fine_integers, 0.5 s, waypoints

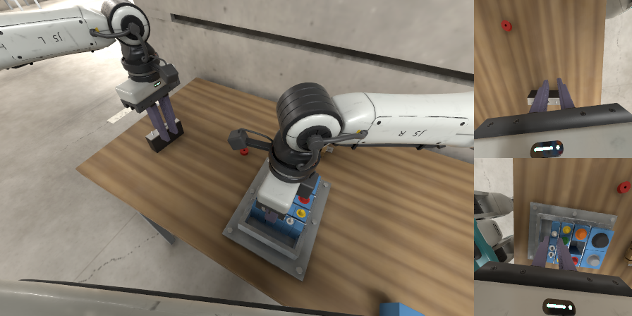R 324 -57 80, 0 -1 -100, 92 -40 0, 22. L 509 230 112, 0 0 -100, -92 40 0, 22. Base. Head 5 52. Camera 145 7 483, 62 6 -78, 10 -100 0
32427,-5680,7995,26286,17147,-71,2185,50909,22966,11229,17188,-26291,65,2217,0,0,0,952,8990

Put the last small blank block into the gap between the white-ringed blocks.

32523,-5673,10747,26277,17126,-70,2218,50923,22972,11215,17188,-26288,63,2217,9,-7,-1,947,8989
